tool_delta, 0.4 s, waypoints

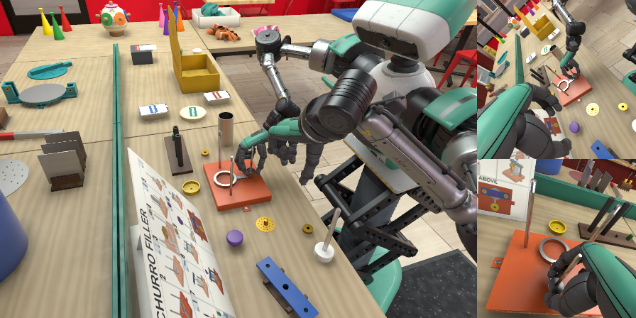R 62 637 750, 0 95 -32, -100 1 0, 23, tips 14 26 125, 24 61 126, 6 66 126, -10 40 66, -21 39 59. L 122 373 448, 0 100 0, 33 0 -94, 45, tips 15 -17 124, 23 -77 125, 6 -77 125, -10 -40 66, -21 -39 59. Base. Camera 690, 2 62 78, 100 -4 0

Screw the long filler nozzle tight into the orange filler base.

R500500500495501514486t502512498i499492498m500493498r500500499l500500499 L500500500500500500501t500501500i500500501m500499500r500500500l500500500 B500500500
